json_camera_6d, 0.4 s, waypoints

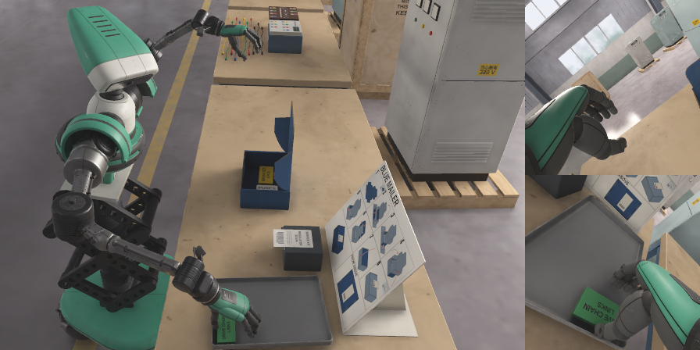R -72 375 1195, -5 83 56, 100 0 8, 69, tips 15 2 124, 21 87 126, 4 86 125, -13 87 122, -28 90 109. L -45 -459 1789, 53 76 38, -83 36 43, 42, tips 15 -18 125, 21 -75 126, 4 -75 125, -12 -76 122, -28 -78 109. Base. Camera 1012, 4 -82 -56
{"right": {"position": [-0.072, 0.375, 1.195], "rotation": [-0.063, -0.565, 0.823, 0.997, 0.004, 0.079], "gripper": 0.069, "thumb": [0.015, 0.002, 0.124], "index": [0.021, 0.087, 0.126], "middle": [0.004, 0.086, 0.125], "ring": [-0.013, 0.087, 0.122], "little": [-0.028, 0.090, 0.109]}, "left": {"position": [-0.045, -0.459, 1.789], "rotation": [-0.186, 0.545, -0.818, -0.827, 0.363, 0.430], "gripper": 0.042, "thumb": [0.015, -0.018, 0.125], "index": [0.021, -0.075, 0.126], "middle": [0.004, -0.075, 0.125], "ring": [-0.012, -0.076, 0.122], "little": [-0.028, -0.078, 0.109]}, "base": [0.000, 0.000, 0.000]}

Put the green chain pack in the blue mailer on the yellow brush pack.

{"right": {"position": [-0.068, 0.376, 1.195], "rotation": [-0.065, -0.567, 0.821, 0.997, -0.006, 0.075], "gripper": 0.057, "thumb": [0.016, 0.015, 0.124], "index": [0.021, 0.086, 0.126], "middle": [0.004, 0.086, 0.125], "ring": [-0.013, 0.087, 0.122], "little": [-0.028, 0.090, 0.109]}, "left": {"position": [-0.043, -0.458, 1.788], "rotation": [-0.186, 0.546, -0.817, -0.827, 0.361, 0.430], "gripper": 0.041, "thumb": [0.015, -0.019, 0.125], "index": [0.021, -0.075, 0.126], "middle": [0.004, -0.076, 0.126], "ring": [-0.012, -0.076, 0.122], "little": [-0.028, -0.078, 0.109]}, "base": [0.000, 0.000, 0.000]}
